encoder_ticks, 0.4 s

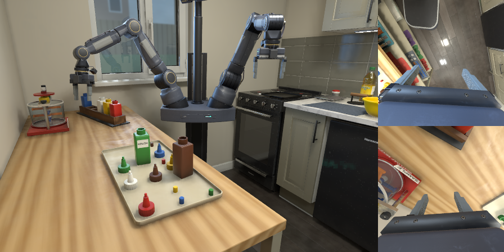R joints 45 15 -9 84 -5 58 -40, 337 -601 183, 14 -4 -99, 24 97 0, 66. L joints 0 10 -1 86 -20 83 1, 431 308 305, 0 0 -100, 0 100 0, 110. Torso joints 581. Base. Camera 1509 -52 395, -96 0 -29, 0 100 0
2564,2224,1948,2999,1995,2711,1597,66,2052,2164,2040,3031,1819,2998,2063,110,581,0,0,2048

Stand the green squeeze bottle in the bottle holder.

2430,2261,2000,3007,1950,2663,1695,66,2052,2163,2040,3031,1820,2998,2063,110,581,0,0,2048
